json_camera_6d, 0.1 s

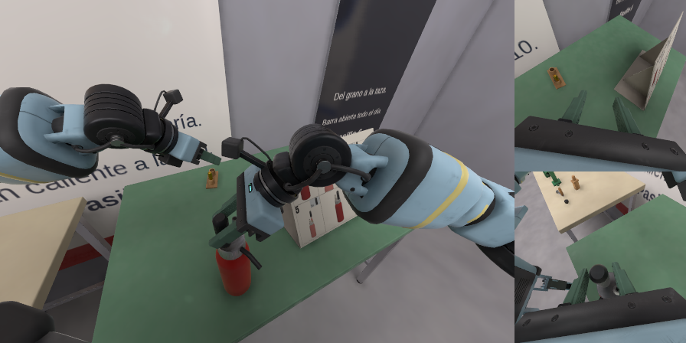R -68 101 307, -71 60 37, -10 -60 79, 43. L -127 -38 443, 41 20 89, 82 34 -45, 48. Base. Head 12 37. Camera 524, 0 -80 -60
{"right": {"position": [-0.068, 0.101, 0.307], "rotation": [-0.700, -0.524, -0.484, -0.096, -0.603, 0.792], "gripper": 0.043}, "left": {"position": [-0.127, -0.038, 0.443], "rotation": [0.398, -0.917, 0.024, 0.822, 0.345, -0.454], "gripper": 0.048}, "base": [0.000, 0.000, 0.000], "head": [0.210, 0.647]}

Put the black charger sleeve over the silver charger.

{"right": {"position": [-0.068, 0.100, 0.307], "rotation": [-0.702, -0.522, -0.484, -0.097, -0.604, 0.791], "gripper": 0.044}, "left": {"position": [-0.127, -0.038, 0.443], "rotation": [0.398, -0.917, 0.024, 0.822, 0.345, -0.454], "gripper": 0.048}, "base": [0.000, 0.000, 0.000], "head": [0.208, 0.647]}
